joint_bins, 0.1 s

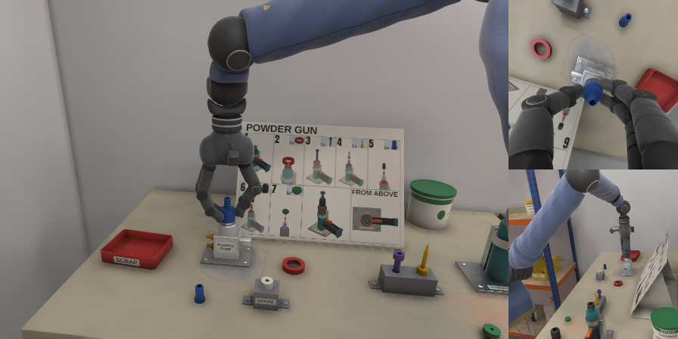R joints -13 135 11 115 -63 36 97, 611 -517 122, 0 0 -100, 81 59 0, 24, tips 0 -27 176, 15 18 178, -15 20 178. Torso joints 457. Base. Camera 261 76 468, 41 -84 -35, -90 -44 3

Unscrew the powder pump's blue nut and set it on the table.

129 131 124 128 133 129 93 16 128 128 128 128 128 128 128 128 128 129 128 128 128
